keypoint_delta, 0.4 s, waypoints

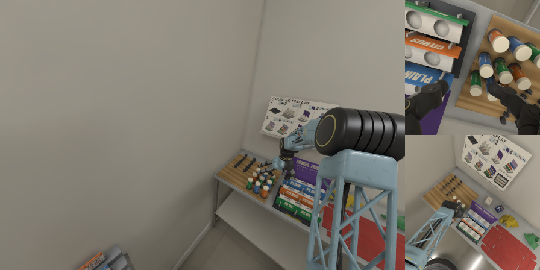R 512 664 687, 12 98 18, -90 3 43, 64, tips 0 -52 176, 30 125 157, 0 35 178, -30 124 157. Base. Camera 855, 0 46 89, 100 0 0

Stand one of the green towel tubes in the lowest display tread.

R463507518472504510498502472t500517500i500499500m500497500r500500500 B500500500
